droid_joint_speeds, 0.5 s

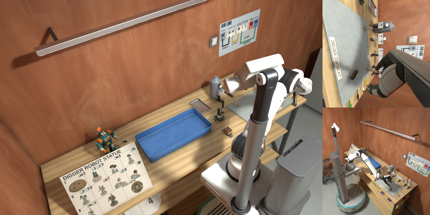R joints 81 44 86 64 56 169, 341 -717 142, 28 -67 -69, 93 38 1, 40, tips 21 24 177, 21 109 178, 9 62 106, -14 57 93, -30 55 85. Torso joints 557. Base. Camera -346 647 1251, 66 -37 -65, -57 -81 -12

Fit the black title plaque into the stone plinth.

[-0.01, 0.34, -0.21, 0.13, -0.03, -0.16, 0.71, 0.000, 0.000, 0.000, 0.000, 0.000, 0.000, 0.000, 0.000, 0.000, 0.000, 0.000, 0.000, 0.000, 0.000, 0.000, 0.000, 0.000, 0.000, 0.000]
